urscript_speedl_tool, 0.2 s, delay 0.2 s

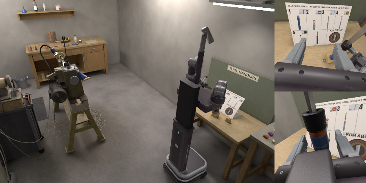R 1025 1307 2045, 47 -1 88, 88 0 -47, 70. L 910 1147 2143, 81 55 20, 23 0 -97, 66. Base. Camera 1524, 0 49 87, 100 0 0

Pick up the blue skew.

speedl(in_tool([0.000, 0.000, 0.000, 0.00, 0.00, 0.00]), a=5) # right
rq_move(162) # right
speedl(in_tool([0.000, 0.000, 0.000, 0.00, 0.00, 0.00]), a=5) # left
rq_move(77) # left
set_base([0.000, 0.000, 0.00])
